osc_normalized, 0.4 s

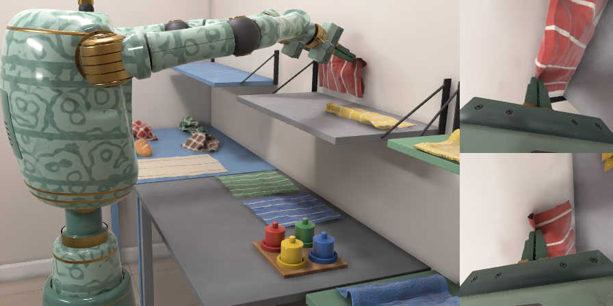R 779 -93 1279, 90 -4 -44, -44 5 -90, 2. L 785 77 1282, 91 -6 -42, -42 1 -91, 2. Base. Camera -169 -1397 1408, 38 89 -26, 92 -39 1

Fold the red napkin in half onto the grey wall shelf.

[0.005, 0.001, -0.083, 0.013, -0.012, 0.000, 1.00, -0.001, -0.004, -0.076, 0.001, 0.017, -0.014, 1.00, 0.000, 0.000, 0.000]
